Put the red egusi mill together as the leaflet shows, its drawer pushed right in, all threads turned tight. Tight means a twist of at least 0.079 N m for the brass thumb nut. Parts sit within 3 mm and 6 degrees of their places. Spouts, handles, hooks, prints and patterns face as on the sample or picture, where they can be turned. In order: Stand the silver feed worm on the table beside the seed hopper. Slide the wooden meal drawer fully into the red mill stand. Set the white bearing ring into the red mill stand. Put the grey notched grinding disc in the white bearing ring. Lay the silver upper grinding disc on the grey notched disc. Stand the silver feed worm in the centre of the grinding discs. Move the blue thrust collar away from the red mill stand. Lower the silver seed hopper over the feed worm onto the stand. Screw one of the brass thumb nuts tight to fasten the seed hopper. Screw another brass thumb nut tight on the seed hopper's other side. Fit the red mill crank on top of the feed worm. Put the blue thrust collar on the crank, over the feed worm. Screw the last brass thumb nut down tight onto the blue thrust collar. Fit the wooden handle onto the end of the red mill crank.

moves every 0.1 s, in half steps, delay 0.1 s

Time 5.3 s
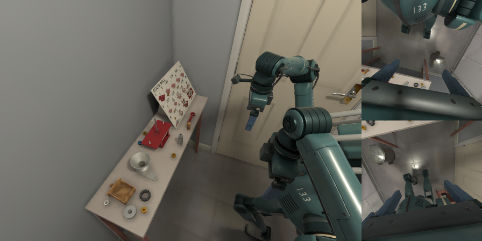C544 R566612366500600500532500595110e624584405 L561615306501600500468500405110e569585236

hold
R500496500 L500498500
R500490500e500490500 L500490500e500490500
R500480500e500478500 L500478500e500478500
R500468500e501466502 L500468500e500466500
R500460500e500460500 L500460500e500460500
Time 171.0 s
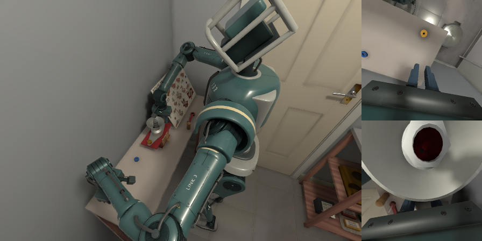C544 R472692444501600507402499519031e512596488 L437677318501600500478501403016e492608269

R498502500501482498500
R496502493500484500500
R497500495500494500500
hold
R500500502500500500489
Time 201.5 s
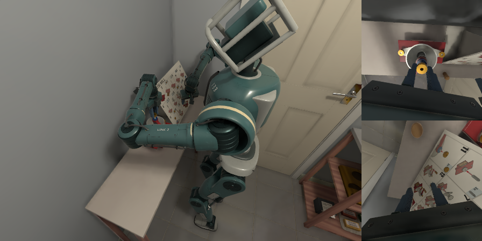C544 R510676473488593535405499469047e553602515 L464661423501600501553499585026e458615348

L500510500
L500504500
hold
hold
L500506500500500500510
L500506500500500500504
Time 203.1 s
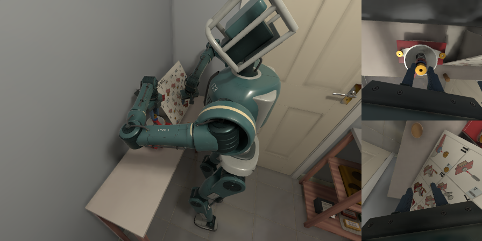C544 R510676473488593535405499469047e552602515 L463663424501600500553499585030e458616349

L501498485
L525498475
L532500478
L523500494
L501500512
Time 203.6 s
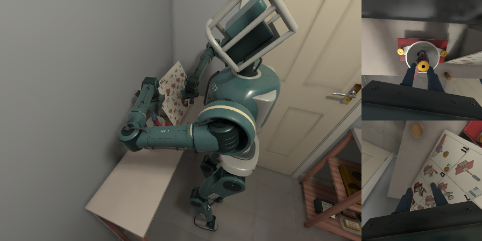C544 R510676473488593535405499469047e553602515 L466663421501600500553499585030e458617347

L475500525
L466500521
L476500504
L501500485
L527500475
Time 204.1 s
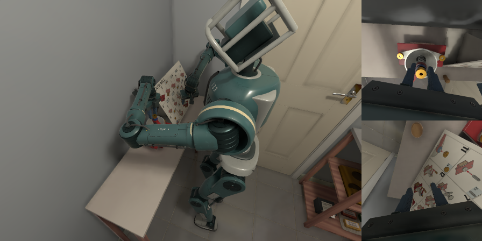C544 R510676473488593535405499469047e552602515 L461663424501600500553499585030e458616350

L532500478
L521500495
L501500512
L475500525
L468500520
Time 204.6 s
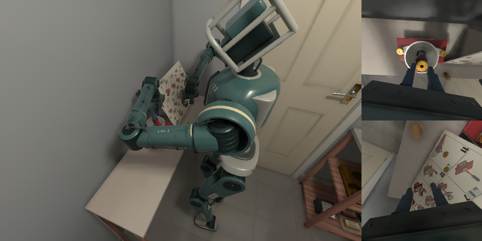C544 R510676473488593535405499469047e552602515 L465663423501600500553500585030e458617348

L478500503
L499500486e496496482
L525500475e494496477
L532500478e498502482
L523500494
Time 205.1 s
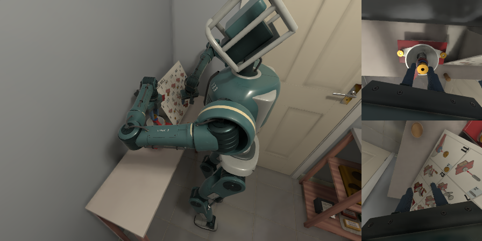C544 R510676473488593535405499469047e553602515 L465663421501600500553499585030e458616347

L499500515
L476500526
L468498520
L478498503
L499498486
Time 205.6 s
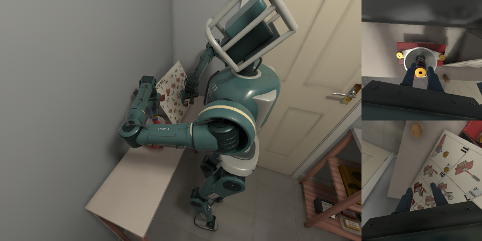C544 R510676473488593535405499469047e552602515 L461663424501600500553500585030e458616350

L525500475
L532500478
L523500494
L501502512
L475502525
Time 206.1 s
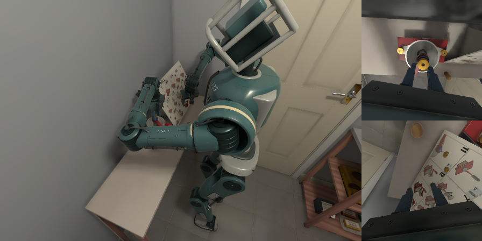C544 R510676473488593535405499469047e552602515 L466663422501600500553499585030e458617347

L468500520
L476498504
L499498486
L524500474
L534502477
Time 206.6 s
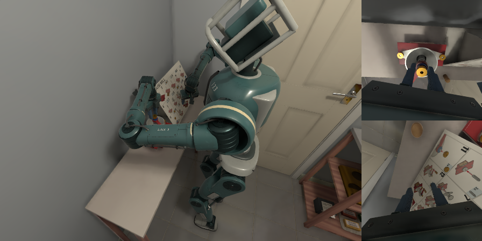C544 R510676473488593535405499469047e552602515 L462663423501600501553499585030e458616349

L523500494
L501500512
L475500525
L468500520
L476500504
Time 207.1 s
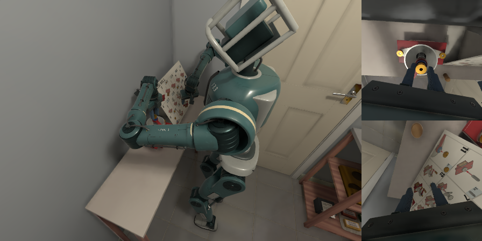C544 R510676473488593535405499469047e552601515 L463663424501600500553500585030e458616349

L499500486
L524500474
L532500478
L523500494
L501500512
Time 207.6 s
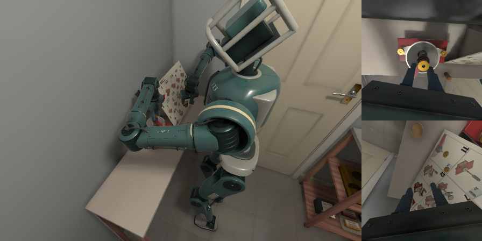C544 R510676473488593535405499469047e552602515 L466663421501600501553499585030e458617347

L475502525
L468500520
L478500503
L499500486
L525500475
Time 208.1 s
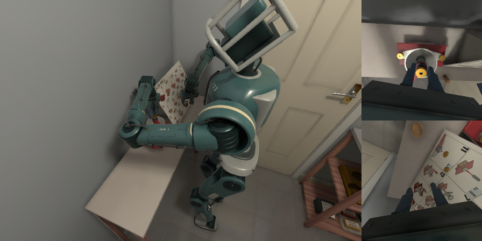C544 R510676473488593535405499469047e552602515 L461663424501600500553499585030e459616350

L532500480
L523500494
L501500512
L475500525
L468500520
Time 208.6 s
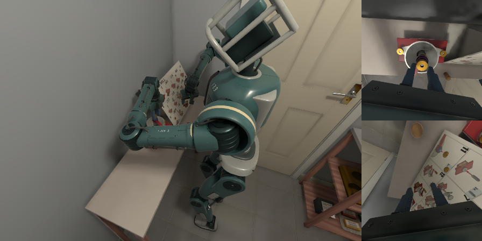C544 R510676473488593535405499469047e552601515 L465663423501600500553500585030e458617348

L478500503
L499500486
L525500475e494498475
L532500478
L523500494
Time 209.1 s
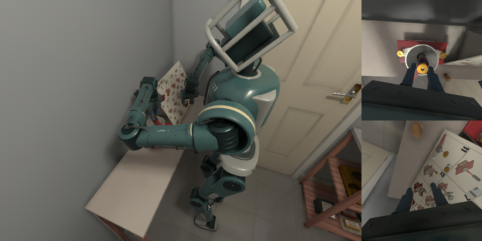C544 R510676473488593535405499469047e553602515 L464663422501600501553499585030e458616348

L503500512
L475500525
L472500519
L494500501
L508500490
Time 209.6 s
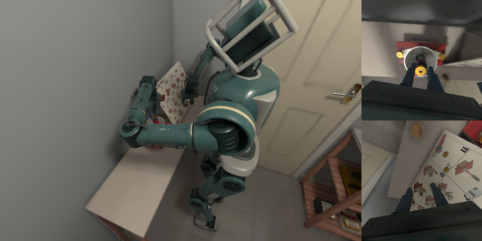C544 R510676473488593535405499469047e553602515 L463663424501600500553500585030e458616349

hold
L501500498
hold
L500500500500500500489
hold
hold
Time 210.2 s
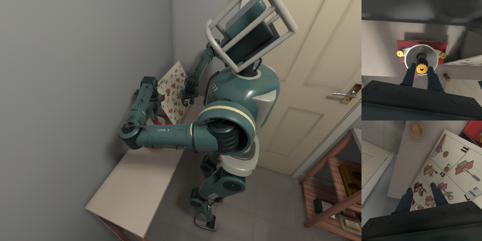C544 R510676473488593535405499469047e553602515 L464663423501600500553499585028e458616348

hold
L500500500500508500500
L500500500500522500500
L500500500500526500490
hold
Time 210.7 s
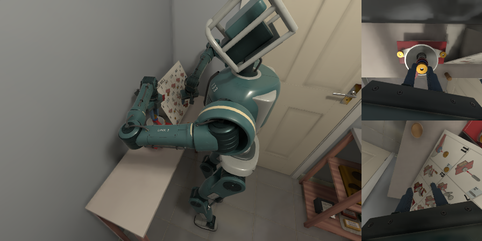C544 R510676473488593535405499469047e553602515 L464663423501600500561499580027e458616348

hold
hold
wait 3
L500500498500518500500
L500500498500534500500
L500500498500538500500
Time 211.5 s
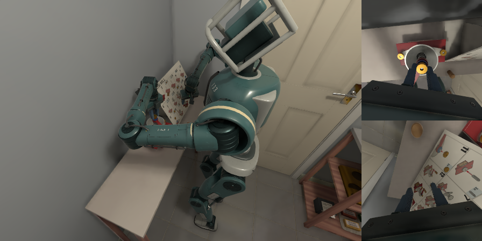C544 R510676473488593535405499469047e553602515 L464663423501600500567499575026e458616348

L500500500500536500500
L500500500500522500500
hold
hold
R495490489502506500500 L500500500500502500513
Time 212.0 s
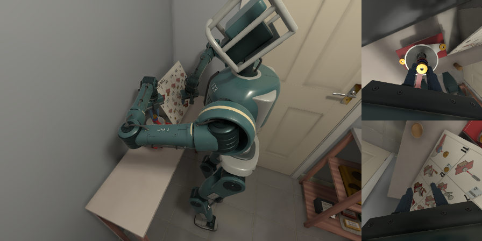C544 R510676473488593535405499469047e553602515 L464663423501600500582499557026e458615348

R494484477504512501505 L500496500
R498490466509518502500 L500480498
R508502455511524503500e422514465 L498462492502500500500
R510512454513530503500e415522453 L490460467502496501500
R510520456515532501500e418526450 L483468438503492503500
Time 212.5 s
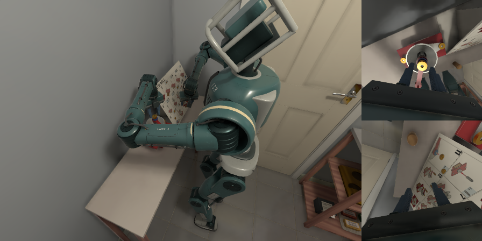C544 R510674466491591542402499481052e540603510 L463659422501600501582499557039e457613347

R509526459515532501500e423522445 L478482411505488503500
R510528463514532499500e430516441 L479494396507488502500
R509530467514532499500e438512441 L478504390505486505500
R509534469514532499500e444512439 L478506390505486505500
R509538469514532497500e453518441 L478506390505486505500
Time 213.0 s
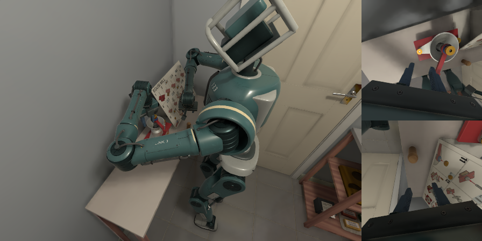C544 R512681455507584554401500512052e519609494 L458655398497600506576499565039e457612321

R507540470512530497500e467532448 L478504390505486505500
R507538476510522498500 L474504393505486505500
R506536484506516499500 L474504393505486505500
R502526491504510499500 L475504397503488505500
R499514496 L478504409503490505500
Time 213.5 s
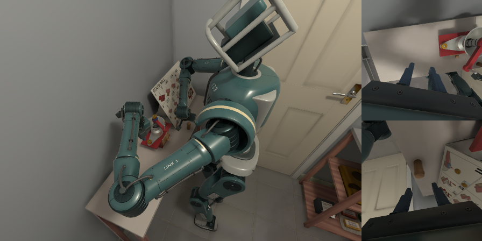C544 R514692448523577559407500536052e511617482 L452656368491599511567498574039e470610289

L482504432
L487504456500496500500
L490504478
R500500500 L497502495
hold
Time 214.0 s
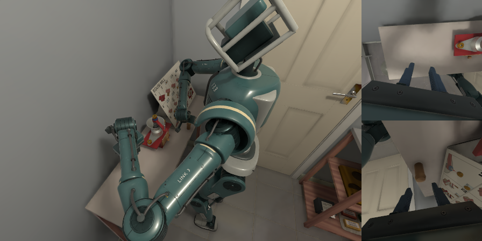C544 R514694448524577560407500537052e511618481 L447657352488599512563498578039e482606276

hold
R500514502
R499528504498500500500
R499542502
R499548502
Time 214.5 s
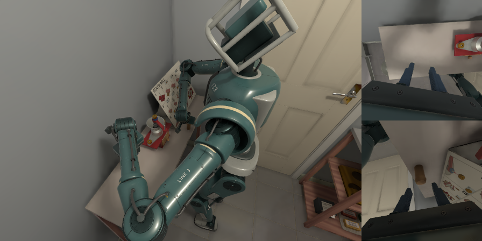C544 R514697448524577559407500537052e512620481 L447657352488599512562499578039e482606276

R500546500
R500540500
R500530500
R500520498
R500510498
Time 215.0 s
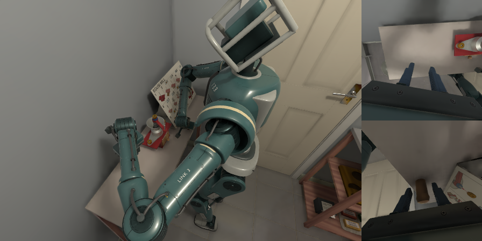C544 R514708449524577559407500537052e513626478 L447657352488599512562499578039e482606276

R500504500
hold
R500500502500502500467
hold
hold
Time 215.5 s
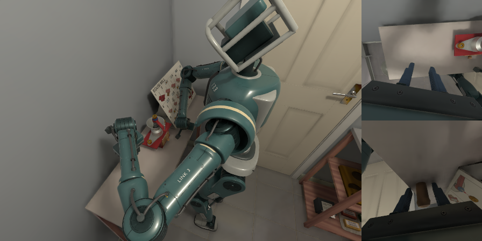C544 R514709449524577559407500538052e513627478 L447657352488599512562499578039e482606276

hold
hold
hold
hold
hold
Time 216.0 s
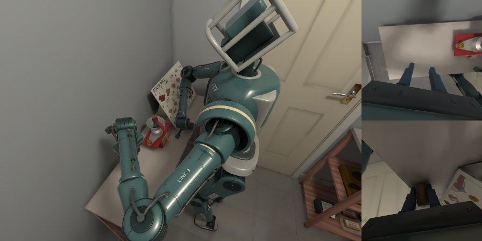C544 R514709449524577559407500538026e513627478 L448657352488599512562499578039e482606276

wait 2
R497482495500494498490
R492464492500486498500
R487454487500478500500e481468490
R481448482500470500500e476460485
R479446480500466500500
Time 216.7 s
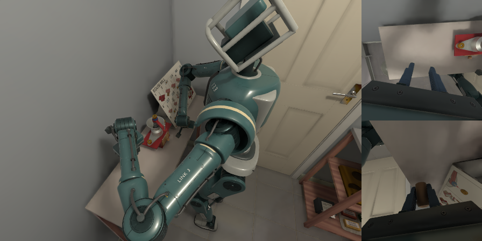C544 R512701446517577561403500526026e509621476 L447657352488599512562499578039e482606276

R476448479502464500500
R476452479502464500500
R478456478500462500500
R478458478500462500500
R476460479502464500500e479448474
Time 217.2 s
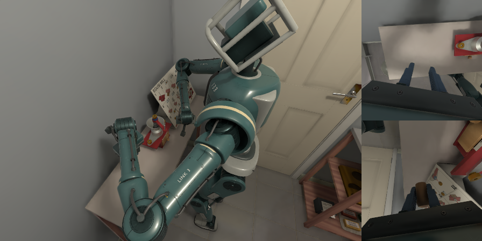C544 R506689441497577563400501494026e505613473 L447657352488599512562499578039e482606276

R476460479502464500500e479438464
R478462478502462500500e485444471
R478464477500462500500
R478464477500464500500
R477464475500464500500
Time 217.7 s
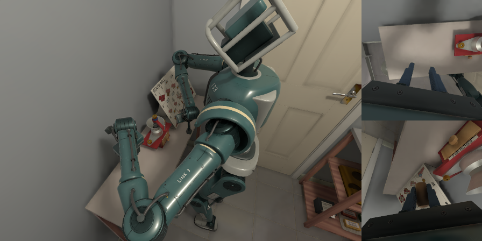C544 R500678435475576559409501459026e501599466 L448657352488599512562499578039e482606276

R477466473500464500500
R477466473500464500500
R477466473500462502500
R476466471502462501500
R474466469502462501500
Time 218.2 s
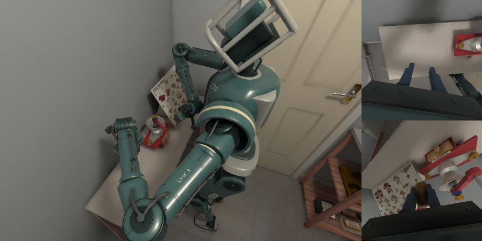C544 R494669428455576547428501430026e501589463 L447657352488599512562499578039e482606276

R474468467500462500500
R473468465500462500500
R472466461500464500500e509476510
R470468460500464502500e509480510
R467470457500464502500e508476508
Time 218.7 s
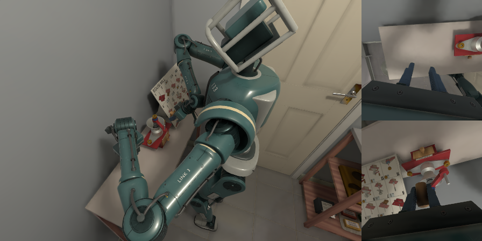C544 R487659418441576529458502409026e503579464 L448657352488599512562499578039e482606276

R466474453500466502500
R469486456500472500500
R475500463500478500500
R484504475498488500500
R493506487498494500500
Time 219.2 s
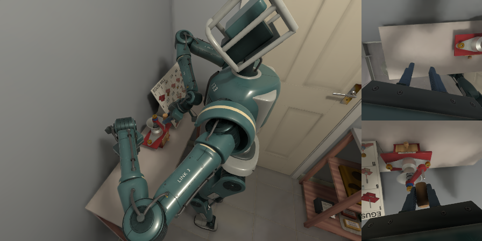C544 R478654406435575511485502401026e504575464 L447657352488599512562499578039e482606276

hold
hold
hold
hold
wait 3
R500508500504500499500
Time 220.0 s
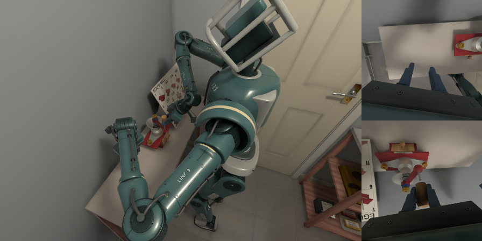C544 R477655405434575509488501401026e503576463 L447657352488599512562499578039e482606276

R500514500506500501500
R500516500
R500518500
R498520500
R498524500
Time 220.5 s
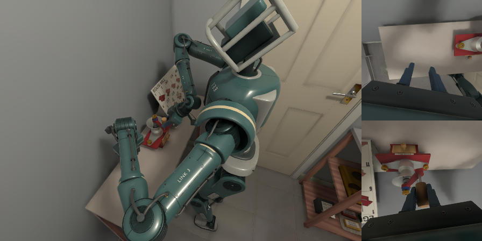C544 R477659405434574511488504401026e502578461 L448657352488599512562499578039e482606276

R500528502
R500534502
R499538504
R499536504
R500530502
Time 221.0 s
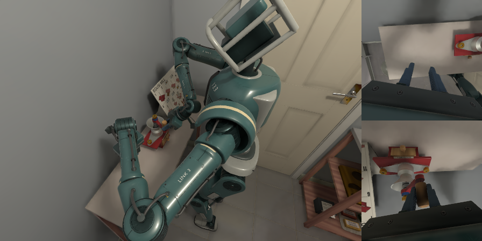C544 R477665405433573511488504401026e501582460 L448657352488599512562499578039e482606276

R500526502
R500520502
hold
hold
R500520502
R500524502
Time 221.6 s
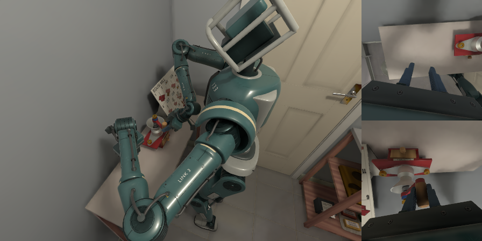C544 R477667405433573511488504401026e500584459 L448657352488599512562499578039e482606276

R501524504499500494500
hold
hold
R500512502
R500502502
R500496502
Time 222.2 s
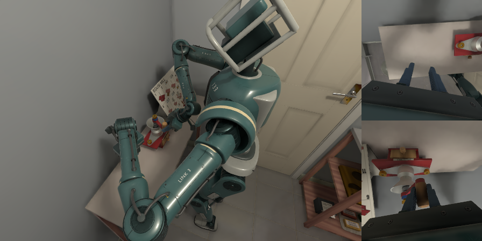C544 R477667405433573511488504401026e500584459 L448657352488599512562499578039e482606276

R500490502499502496500
R498490500
hold
hold
hold
R500500500502500501530
